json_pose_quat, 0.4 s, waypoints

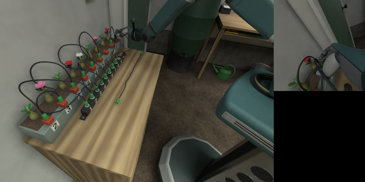R 808 148 966, 64 70 -30, 71 -70 -11, 5, tips 17 33 107, 18 62 108, 7 43 73. Base. Camera 112 580 1335, 50 -47 -72, -64 -77 6
{"arm": {"position": [0.808, 0.148, 0.966], "rotation": [0.270, -0.756, -0.281, -0.526], "gripper": 0.005, "thumb": [0.017, 0.033, 0.107], "index": [0.018, 0.062, 0.108], "middle": [0.007, 0.043, 0.073]}, "base": [0.000, 0.000, 0.000]}

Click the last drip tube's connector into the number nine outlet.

{"arm": {"position": [0.780, 0.122, 0.984], "rotation": [0.249, -0.764, -0.287, -0.522], "gripper": 0.006, "thumb": [0.017, 0.032, 0.107], "index": [0.017, 0.062, 0.107], "middle": [0.007, 0.044, 0.074]}}
